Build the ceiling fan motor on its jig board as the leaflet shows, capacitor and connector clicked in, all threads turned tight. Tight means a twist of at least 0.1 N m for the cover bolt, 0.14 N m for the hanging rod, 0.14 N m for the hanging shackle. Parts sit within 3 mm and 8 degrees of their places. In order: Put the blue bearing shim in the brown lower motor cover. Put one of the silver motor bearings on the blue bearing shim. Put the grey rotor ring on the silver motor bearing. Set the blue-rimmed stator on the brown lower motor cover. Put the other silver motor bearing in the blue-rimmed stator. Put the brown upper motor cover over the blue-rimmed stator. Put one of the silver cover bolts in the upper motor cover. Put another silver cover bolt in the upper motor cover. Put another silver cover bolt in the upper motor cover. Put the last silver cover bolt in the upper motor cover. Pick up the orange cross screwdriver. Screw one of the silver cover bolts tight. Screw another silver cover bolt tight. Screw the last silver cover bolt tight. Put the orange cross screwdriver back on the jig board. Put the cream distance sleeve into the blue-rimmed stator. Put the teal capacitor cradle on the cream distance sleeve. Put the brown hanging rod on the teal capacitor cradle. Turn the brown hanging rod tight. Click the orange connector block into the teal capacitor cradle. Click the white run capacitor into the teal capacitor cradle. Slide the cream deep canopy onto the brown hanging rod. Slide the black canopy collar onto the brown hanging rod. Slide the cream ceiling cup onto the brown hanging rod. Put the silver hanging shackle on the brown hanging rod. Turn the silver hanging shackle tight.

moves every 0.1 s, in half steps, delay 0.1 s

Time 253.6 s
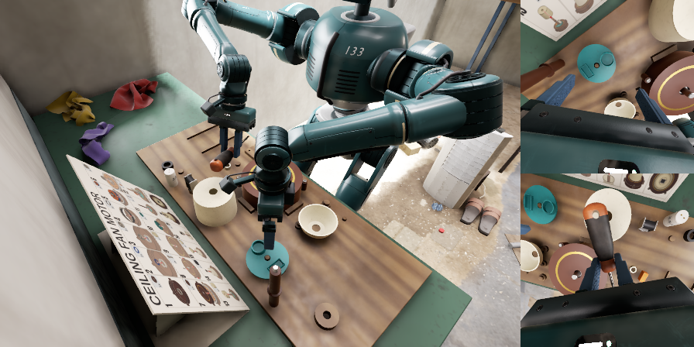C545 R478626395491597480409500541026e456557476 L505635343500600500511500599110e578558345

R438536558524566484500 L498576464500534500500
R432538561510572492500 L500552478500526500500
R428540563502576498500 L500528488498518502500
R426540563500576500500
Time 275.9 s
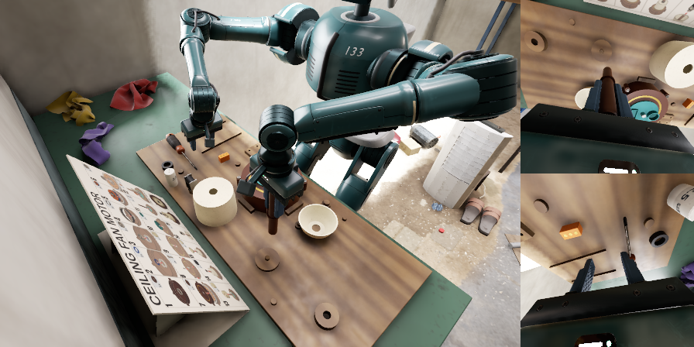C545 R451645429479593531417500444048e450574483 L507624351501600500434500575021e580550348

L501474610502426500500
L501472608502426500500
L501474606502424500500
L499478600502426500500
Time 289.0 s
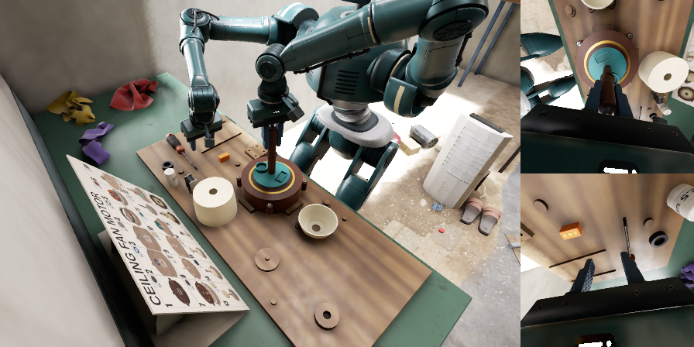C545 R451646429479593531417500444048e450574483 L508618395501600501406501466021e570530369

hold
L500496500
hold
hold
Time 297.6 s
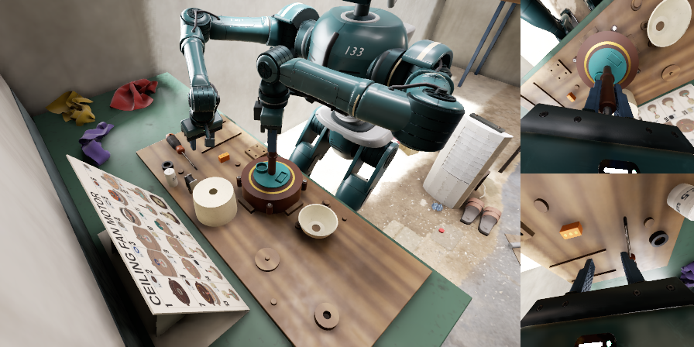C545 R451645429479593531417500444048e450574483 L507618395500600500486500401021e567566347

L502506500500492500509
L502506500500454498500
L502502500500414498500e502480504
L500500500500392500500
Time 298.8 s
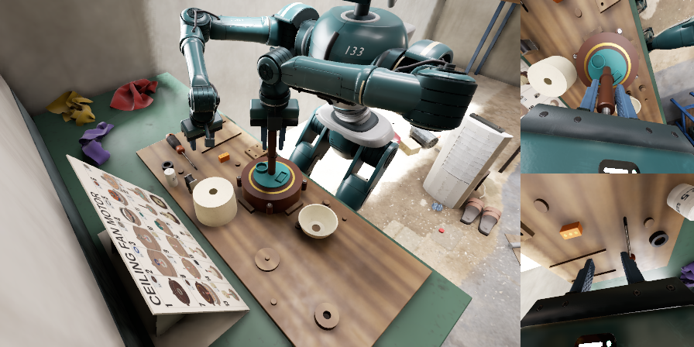C545 R451645429479593531417500444048e450574483 L508619394500600501599500511030e569558349

L500500500502388500500
L500500500502388500500e504474510
L500500500502390500500
L498500502500390500500
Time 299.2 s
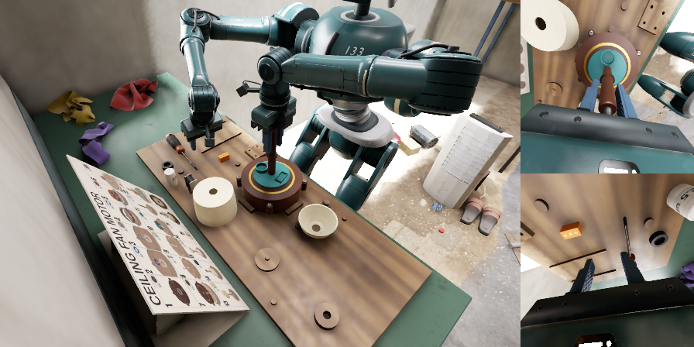C545 R451645429479593531417500444048e450574483 L508619394500600500561500579030e569552351

L500500500500388500500e502472516
L500500500502388500500
L500500500502388500500
L500500500502388498500e500468522
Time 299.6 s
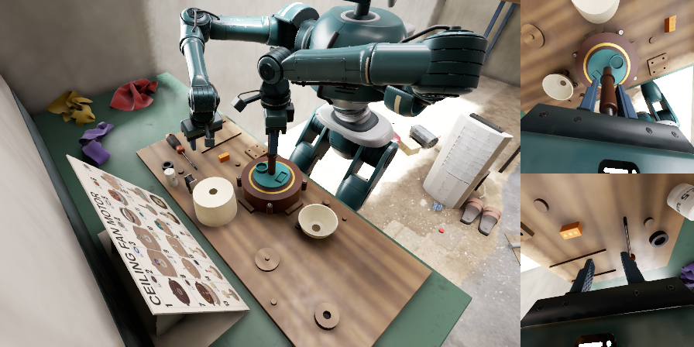C545 R451645429479593531417500444048e450574483 L508620394499600500484500599030e570547354

L498500500502388500500
L500500500502388500500
L500500500502390498500
L500500500500390498500e500464532
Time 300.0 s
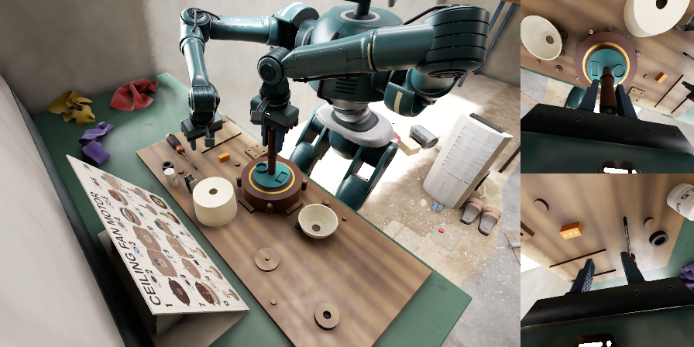C545 R451645429479593531417500444048e450574483 L508620394500600500418500557030e570540358

L498498502500388500500
L500498502502388500500
L500500500502388500500
L500500498502388500500
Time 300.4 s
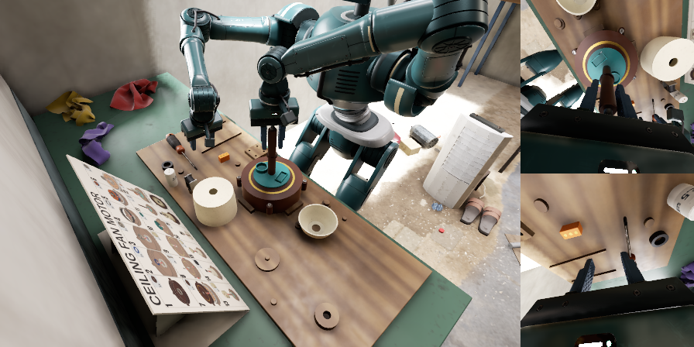C545 R451645429479593531417500444048e450574483 L508620394500600500402500480030e570533365

L500500500502396498500
L500500500502432500500
L500500500500474500500
hold
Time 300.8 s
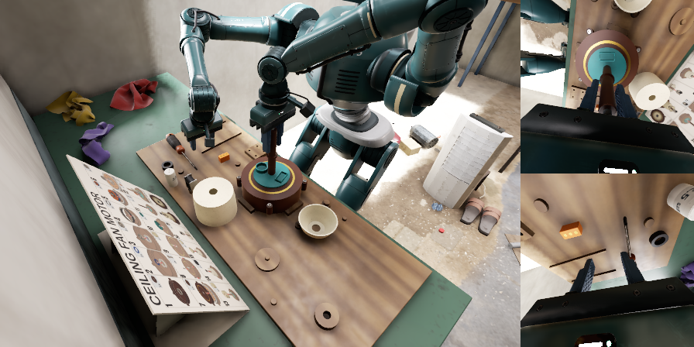C545 R451645429479593531417500444048e450574483 L508620394500600500430500428030e570528372

L500500500500500500487
hold
hold
hold
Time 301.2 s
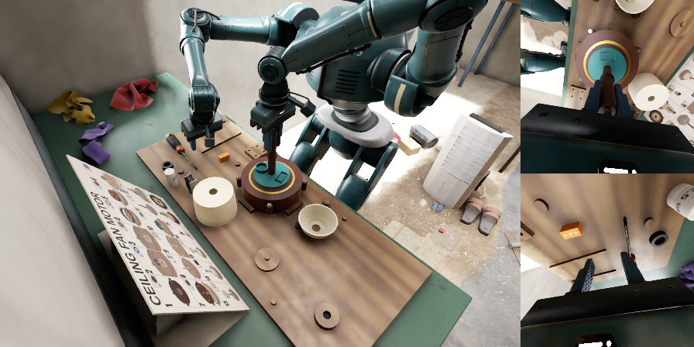C545 R451645429479593531417500444048e450574483 L508620394500600500431500428022e570527372

L500500500498508500500
L500500500498546500495
L500500498498586500500
L500500498498606500500
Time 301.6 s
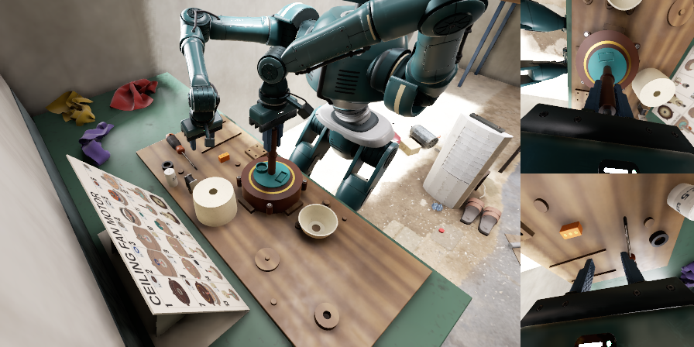C545 R451645429479593531417500444048e450574483 L508620395500600500417500445022e570529371

L500500498498610502500e502528466
L500500500498612502500
L500500500498614502500
L498500500498612502500
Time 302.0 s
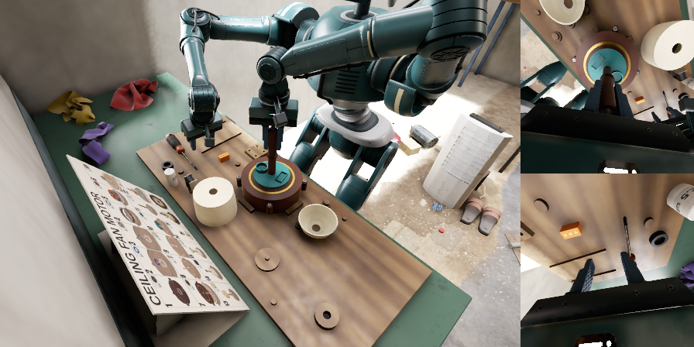C545 R451645429479593531417500444048e450574483 L508620394501600500402501521022e570535363

L498502500500610502500
L500502500500610502500
L500502500500610502500e504528478
L500502500500612502500
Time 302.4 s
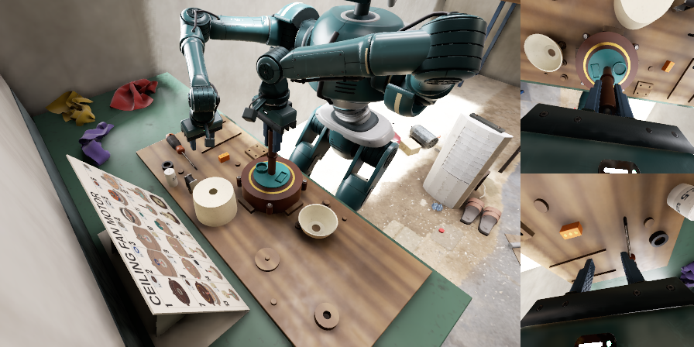C545 R451645429479593531417500444048e450574483 L508620394500600499448501585022e569542357

L500502500500612502500
L500502500500612502500
L500502500500612502500e500526484
L500502500500612500500
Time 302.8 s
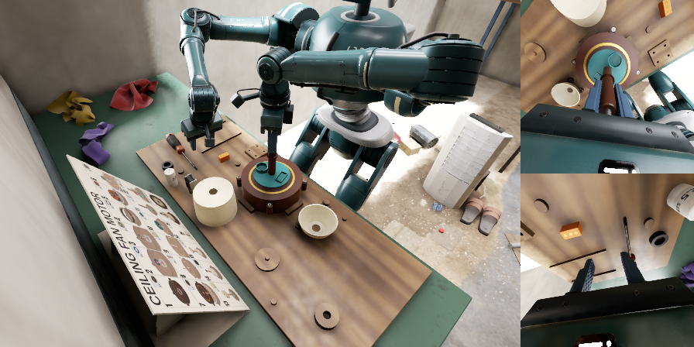C545 R451645429479593531417500444048e450574483 L508619394500600500525500597022e569549353

L500502500500612500500
L500502500500610500500
L502502500500612500500e498522490
L502502500500612500500
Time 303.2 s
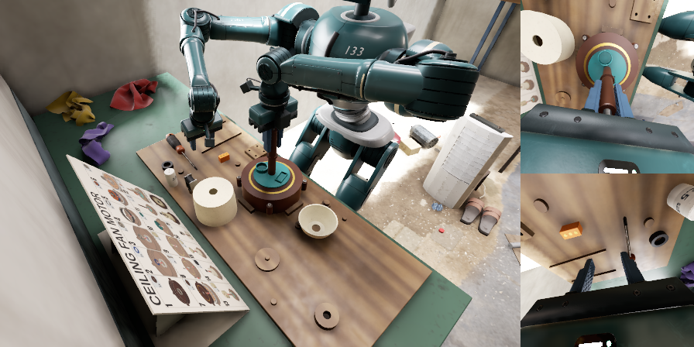C545 R451645429479593531417500444048e450574483 L508619395500600500587500549022e569554350

L502502500498612500500
L500502500498612500500
L500502498500612500500e498518494
L500502498500612500500
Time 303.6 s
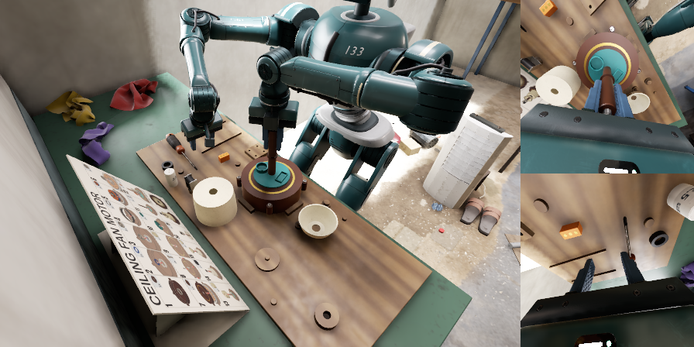C545 R451645429479593531417500444048e450574483 L508619395500600500596500471022e568559349

L500502500500614500500
L500502500498612500500
L500502500498610500500e498514496
L502502500500612500500
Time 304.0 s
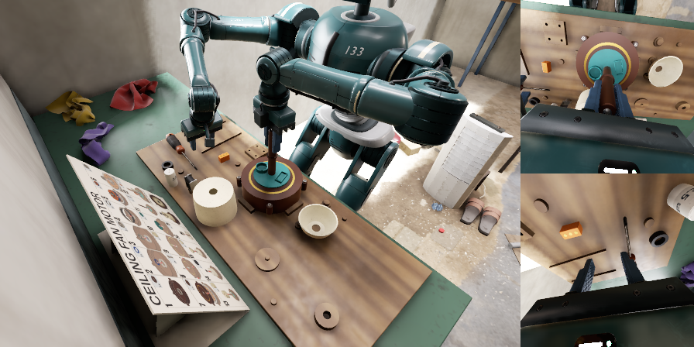C545 R451645429479593531417500444048e450574483 L508619395500600500545500411022e567563348

L502502498500606500500
L500502500500568500500
L500502500500526500500
hold
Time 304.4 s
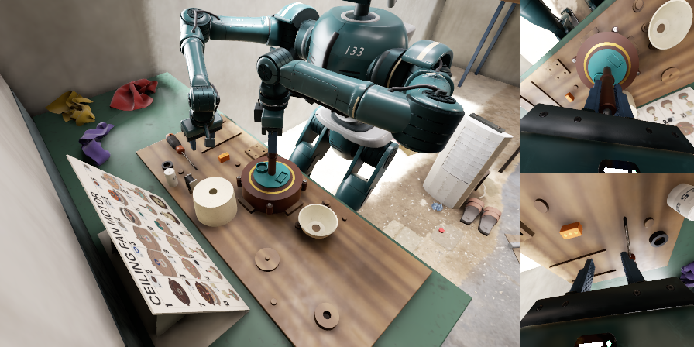C545 R451645429479593531417500444048e450574483 L508619394500600500487500401022e567567347

hold
L500500500500500500510
L498500500500492500508
L498500500500454500500
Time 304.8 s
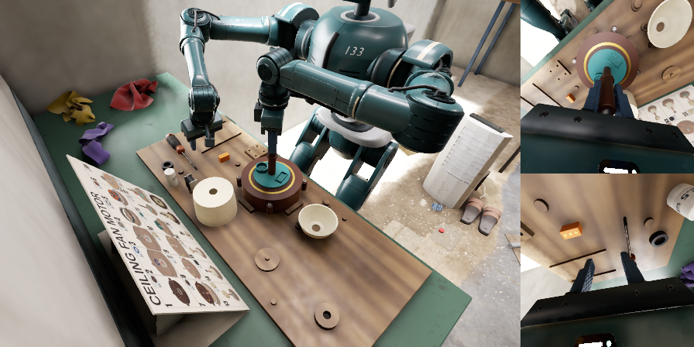C545 R451645429479593531417500444048e450574483 L508619394500600500486500401028e567567347

L498500500500414500500e502482504
L500498500500394500500
L500498500500390500500
L500500500502388500500e504478506
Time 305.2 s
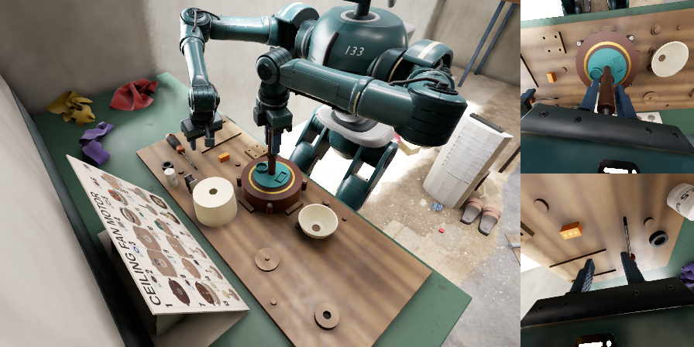C545 R451645429479593531417500444048e450574483 L507619394500600500545500411030e567564347

L500500500502388500500
L500500500500388500500
L500500502500388500500
L500500502502388500500e504476508
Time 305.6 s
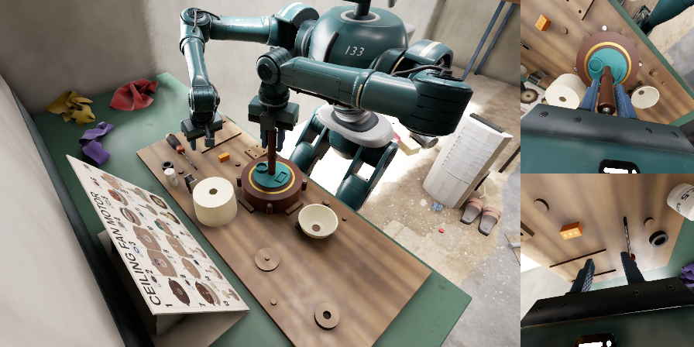C545 R451645429479593531417500444048e450574483 L508620394500600500596500471030e568560349

L500500500502388500500
L500500500502388500500
L500500500502388500500
L500498500500386500500e504472512
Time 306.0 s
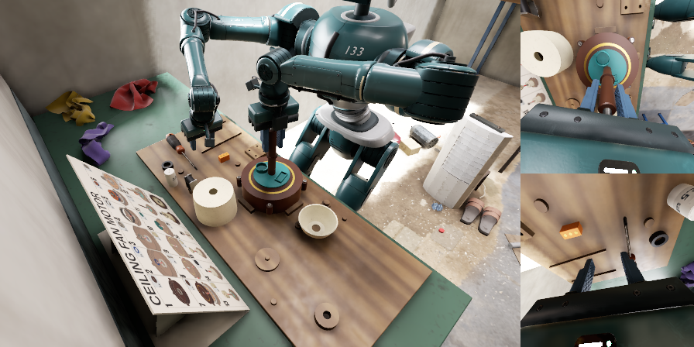C545 R451645429479593531417500444048e450574483 L508620394500600500587500549030e568555350

L500500500500388498500
L498500500502390500500
L498500500502388500500e504472514
L500500500502388500500
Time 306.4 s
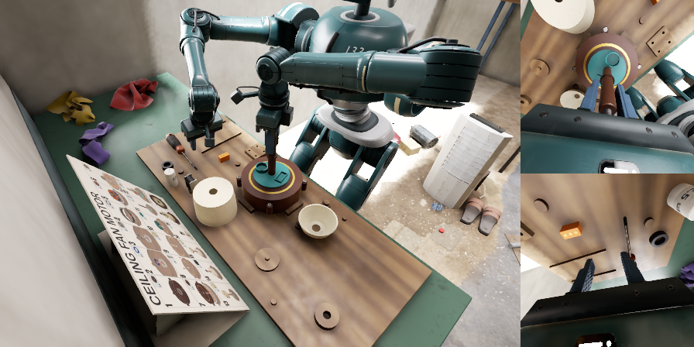C545 R451645429479593531417500444048e450574483 L507620394500600500525500597030e569550352

L500498502500388500500
L500500502500388500500e502468520
L500500500502388500500
L500500500502388500500
